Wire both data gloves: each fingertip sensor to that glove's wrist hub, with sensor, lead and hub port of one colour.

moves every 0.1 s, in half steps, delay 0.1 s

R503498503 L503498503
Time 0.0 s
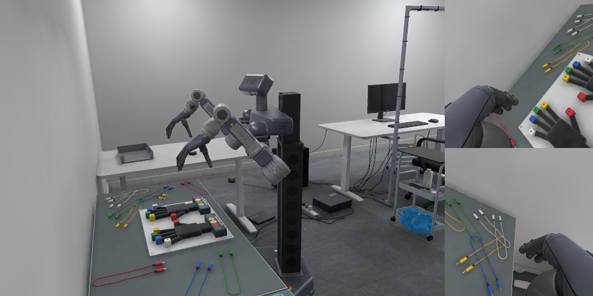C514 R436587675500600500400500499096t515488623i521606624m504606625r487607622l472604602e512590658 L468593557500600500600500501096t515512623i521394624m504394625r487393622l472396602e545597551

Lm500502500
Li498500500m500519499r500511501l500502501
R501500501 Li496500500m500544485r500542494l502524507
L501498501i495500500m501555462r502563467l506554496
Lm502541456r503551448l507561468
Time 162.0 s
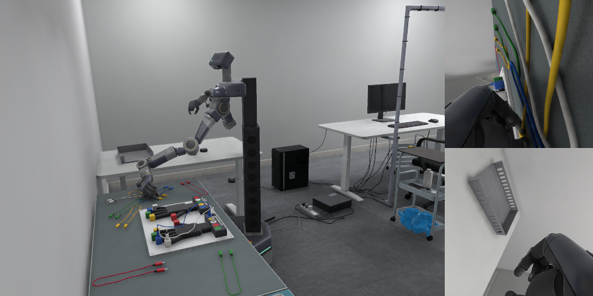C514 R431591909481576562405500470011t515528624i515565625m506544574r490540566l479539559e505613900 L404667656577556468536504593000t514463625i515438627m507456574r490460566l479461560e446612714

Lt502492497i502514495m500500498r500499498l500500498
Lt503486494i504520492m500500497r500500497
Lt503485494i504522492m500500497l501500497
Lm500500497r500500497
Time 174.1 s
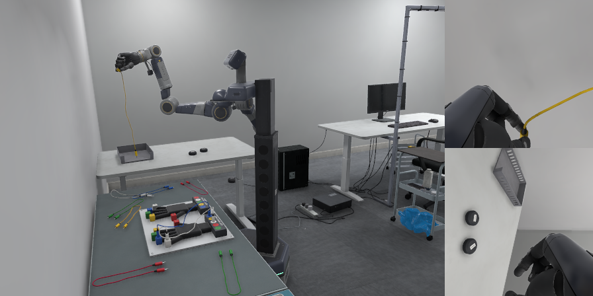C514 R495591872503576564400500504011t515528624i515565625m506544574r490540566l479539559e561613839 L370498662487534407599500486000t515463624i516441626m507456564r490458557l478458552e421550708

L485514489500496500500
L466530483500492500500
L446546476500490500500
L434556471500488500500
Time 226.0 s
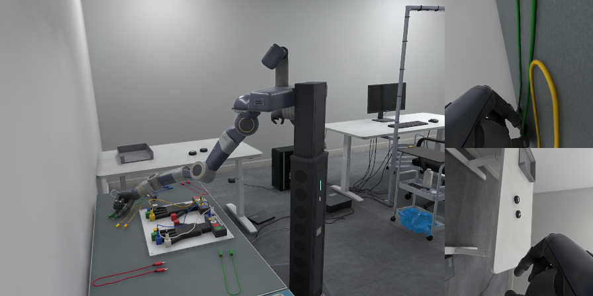C514 R583591764525577559408500538011t516529624i515565625m507543574r490540566l479539560e630615711 L365666606469554422594505466000t513461624i520441628m507457570r490460562l479460556e471615600

L513494496506498492500
L517472492513496491500t507486495i497521491m500500497r500499497l500499498e513510475
L519450491520494490500e513508472
L523444490528492489500t508488497i494515494m500500497r500499498l500499498
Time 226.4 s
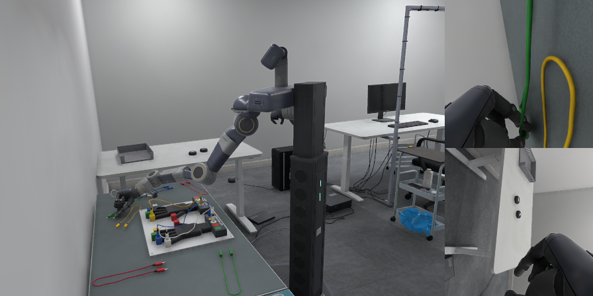C514 R583591764525577559408500538011t515529624i515565625m507543574r490540566l479539560e630615711 L367663606472559424594503467000t508459623i525447626m507457566r490459559l479460553e473617597

L526452487532490488500t508491498i492511496m500499498
L526460487533488489500t509494499i493511496r499499499
L529466487535488491500t511494499i498513495m500499499l500499499
L529470487535488491500t510494499i499512496m500499499r500499499
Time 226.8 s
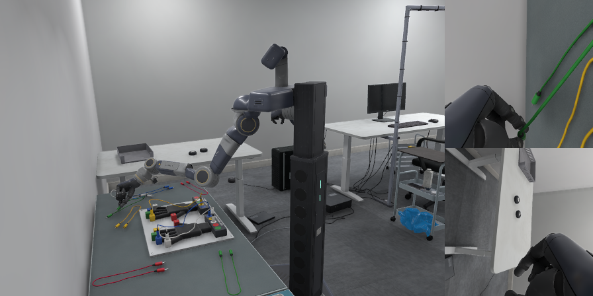C514 R583591764525577559408500538011t515529624i515565625m507543574r490540566l479539560e630615711 L373653604482577439597502475000t506460623i519444627m507456563r490458557l478459551e476619593

L531470486536488492500t507493498i499511496r500499500
L532472485534488493500t505490497i500510496m500500501l501501501
L532476485534488493500t503489497
L531478486534488493500i502511497
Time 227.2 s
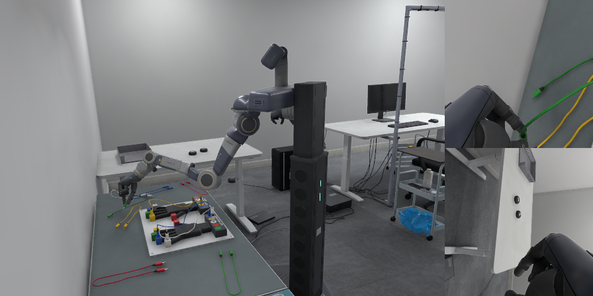C514 R583591764525577559408500538011t516529624i515565625m507543574r490540566l479539560e630615711 L380647602492591460599502484000t510465625i516444627m507455563r490457556l478458551e479621590

L532478485536488495500
L532478485536490495500
L532480485534490496500
L533482486536488498500
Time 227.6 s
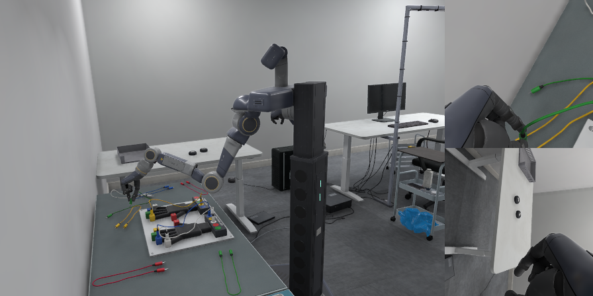C514 R583591764525577559408500538011t515529624i515565625m507543574r490540566l479539560e630615711 L387643600498599486600501493000t510464624i516443627m507455564r490457557l479459552e483623589

L535484485536488498500
L533486483536488498500
L532486485535488501500
L533490486537488502500
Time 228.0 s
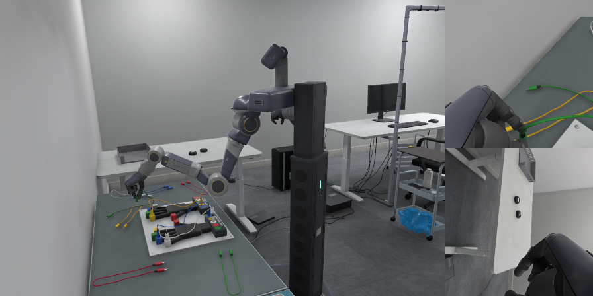C514 R583591764525577559408500538011t516529624i515565625m507543574r490540566l479539560e630615711 L394639598499599513600500502000t510464624i516444627m507455564r490457557l479459552e488626588

L533492486537488502500
L532496485535490503500
L531506486534490505500
L528524489530490503500
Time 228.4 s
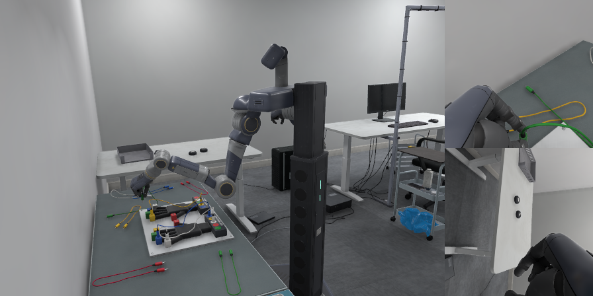C514 R583591764525577559408500538011t516529624i515565625m507543574r490540566l479539560e630615711 L401637596495592540599501511000t510464624i516444627m507455564r490457557l479459552e496629589

L522538491524492503500
L512544495514496501500
L504542499t506489498i502512496
L501524499
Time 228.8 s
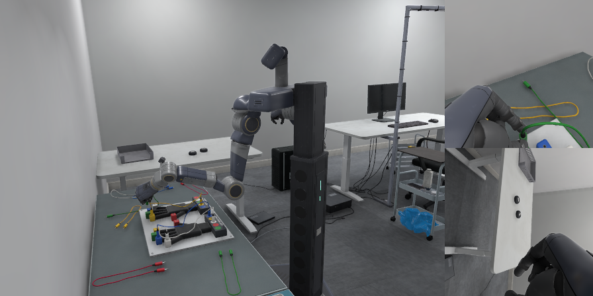C514 R583591764525577559408500538011t516529624i515565625m507543574r490540566l479539560e630615711 L405644595491583555599500517000t510464624i516444627m507455564r490457557l479459552e504632592

hold
L501500499
hold
hold
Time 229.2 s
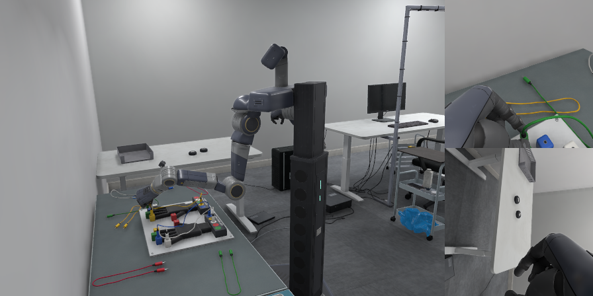C514 R583591764525577559408500538011t515529624i515565625m507543574r490540566l479539560e630615711 L405648595491583555599500517000t512465625i517444627m507455564r490457557l479459552e505632593

hold
L500500500
hold
hold
hold
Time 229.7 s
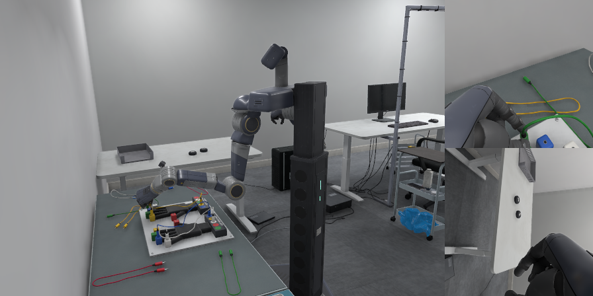C514 R583591764525577559408500538011t516529624i515565625m507543574r490540566l479539560e630615711 L405648595491583555599500517000t512465625i517444627m507455564r490457557l479459552e505632593

L500500500494500500500
L499502499489500499500
L499502499490500501500
L500500500494500500500
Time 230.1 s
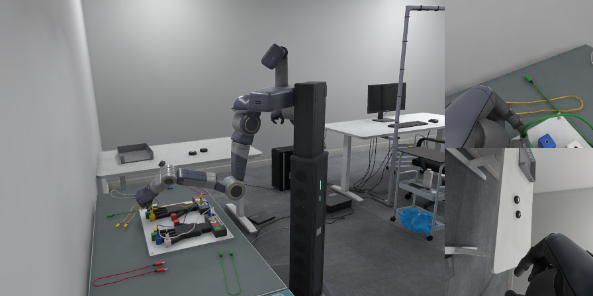C514 R583591764525577559408500538011t516529624i515565625m507543574r490540566l479539560e630615711 L404648595491586551599500517000t512465625i517444627m507455564r490457557l479459552e504632593

hold
hold
hold
L499504499499500493500
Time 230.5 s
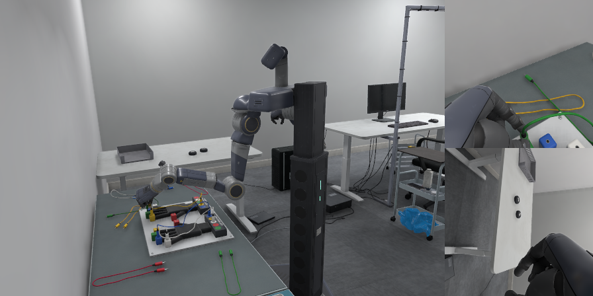C514 R583591764525577559408500538011t516529624i515565625m507543574r490540566l479539560e630615711 L404648595491587549599500517000t512465625i517444627m507455564r490457557l479459552e504632593

L499508499498500486500
L499508499499500487500e485496486
L501506499
Lt503486496i501514496
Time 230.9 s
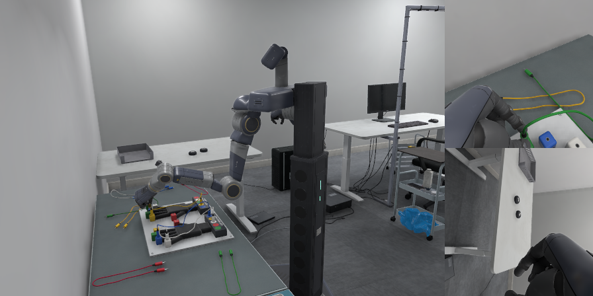C514 R583591764525577559408500538011t516529624i515565625m507543574r490540566l479539560e630615711 L404649595498587549598493517001t513465626i517444627m507455564r490457557l479459552e501631591

Lt503484495i501516495
Lt504483495i502517494m500500499l500500499
Lt503487496i501513496
Lt504485496i502513496
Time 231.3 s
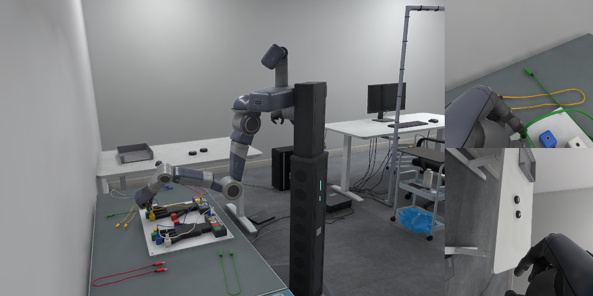C514 R583591764525577559408500538011t516529624i515565625m507543574r490540566l479539560e630615711 L404650595498587549598493517001t512466626i517446626m507455563r490457557l478459551e501631591

Lt504483495i502514495r500500499
Lt504481495i502515495
Lt503483495i501513495l500499500
Lt503485496i501512496
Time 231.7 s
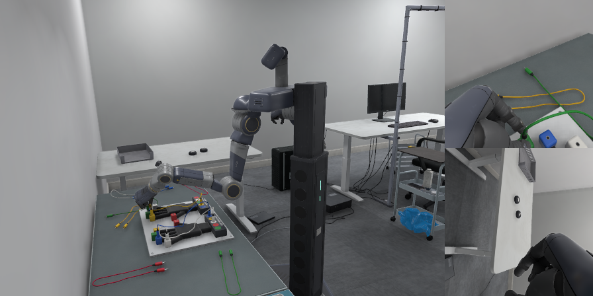C514 R583591764525577559408500538011t515529624i515565625m507543574r490540566l479539560e630615711 L404650595498587549598493517001t512467626i516446626m507455563r490457556l478459551e501631591

Lt504483495i503514495
L500502500t505478493i504520493
L500506500t505473491i504525490
L501510499t505471489i505527488
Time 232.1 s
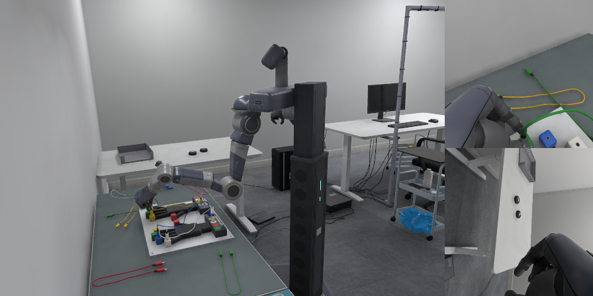C514 R583591764525577559408500538011t515529624i515565625m507543574r490540566l479539560e630615711 L404650595498587549598493517001t512466626i516446626m507455563r490457556l478458551e501631591

L501514499499500499500t506469488i506528487
L501514499i505527487
hold
L501506499
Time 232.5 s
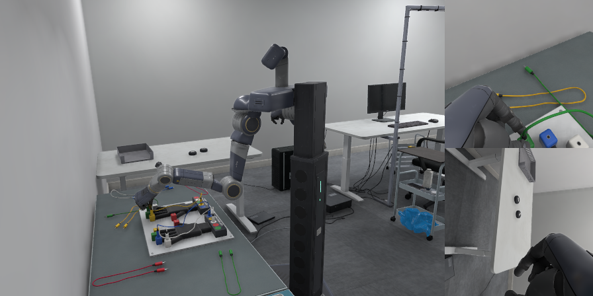C514 R583591764525577559408500538011t516529624i515565625m507543574r490540566l479539560e630615711 L404651595498588548598493517001t512467626i517447626m507455563r490457556l478458551e502631591

L500500500500500500500
L500498500
hold
Lt506469488i505526488r500499500
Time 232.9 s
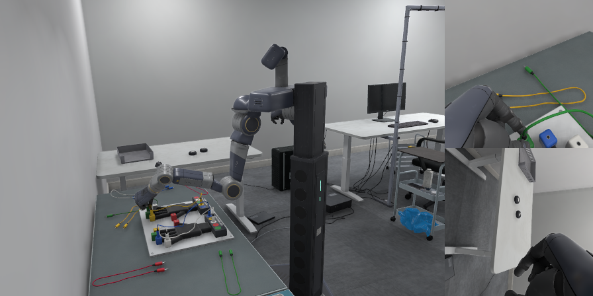C514 R583591764525577559408500538011t516529624i515565625m507543574r490540566l479539560e630615711 L404651595499588548598492517000t511467626i517447626m507455563r490457556l478458551e501631591

L501500499501500501500t505475491i503521491
Lt505479493i503517493
Lt505482495i502514495
Lt505481495i501516494
